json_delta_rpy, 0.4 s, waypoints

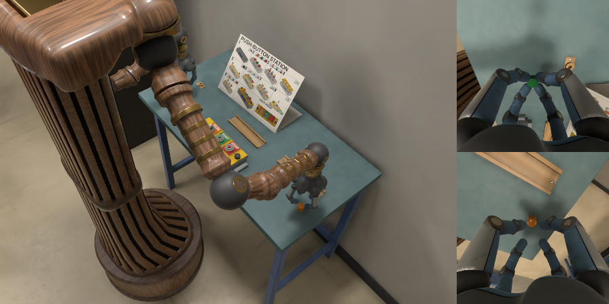R 399 -655 89, 0 0 -100, -41 -91 0, 46, tips 0 -33 179, 33 0 179, 0 33 179, -32 0 179. L 477 193 81, 1 0 -100, 76 64 0, 19, tips 0 20 178, 21 0 178, 0 -19 178, -18 0 178. Base. Camera -415 -1074 1458, 43 45 -78, 73 -68 1

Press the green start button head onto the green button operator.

{"right": {"position": {"x": -0.1, "y": -0.4, "z": -0.2}, "thumb": {"thumb_x": 0.0, "thumb_y": -0.1, "thumb_z": 0.1}, "index": {"index_x": 0.4, "index_y": 0.0, "index_z": 0.1}, "middle": {"middle_x": 0.0, "middle_y": 0.3, "middle_z": -0.1}, "ring": {"ring_x": -0.3, "ring_y": 0.0, "ring_z": 0.1}}, "left": {"position": {"x": -38.0, "y": -140.9, "z": 30.7}, "rotation": {"roll": 0.0, "pitch": 0.4, "yaw": 0.0}, "grip": 0.02, "thumb": {"thumb_x": 0.0, "thumb_y": -10.1, "thumb_z": -5.4}, "index": {"index_x": -16.1, "index_y": 0.0, "index_z": -9.0}, "middle": {"middle_x": 0.0, "middle_y": 15.9, "middle_z": -9.2}, "ring": {"ring_x": 15.8, "ring_y": -0.1, "ring_z": -9.2}}, "base": {"forward": -0.1, "left": -0.1, "turn_left": 0.0}}
